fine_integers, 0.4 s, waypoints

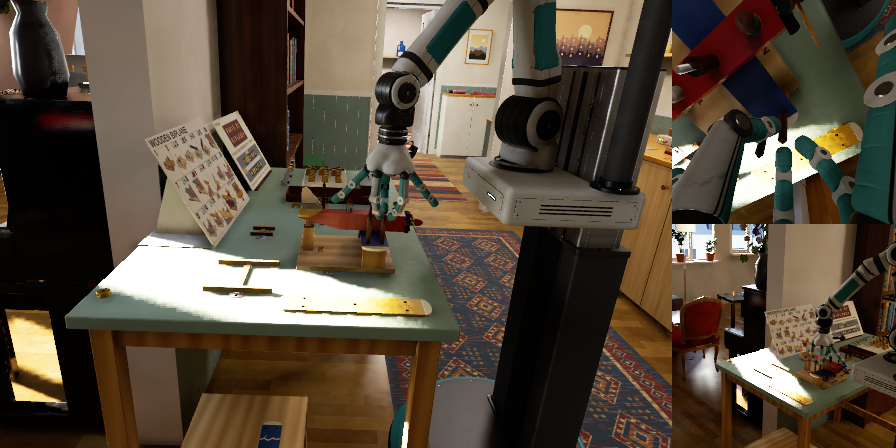R 394 138 149, 2 -1 -100, 0 100 -1, 22, tips 0 -19 147, 112 -36 130, 11 16 147, -11 15 147, -109 -36 133. Base. Camera 514 1087 455, -1 -94 -34, -100 0 4
39358,13811,14923,70,31252,-186,2188,0,-1856,14678,11221,-3634,12984,1147,1564,14706,-1134,1509,14700,-10908,-3567,13255,0,0,0

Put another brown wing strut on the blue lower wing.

39317,13883,17188,68,31262,-193,2194,0,-1865,14679,11267,-3644,12963,1146,1581,14704,-1124,1528,14720,-11064,-3606,13107,-7,23,0
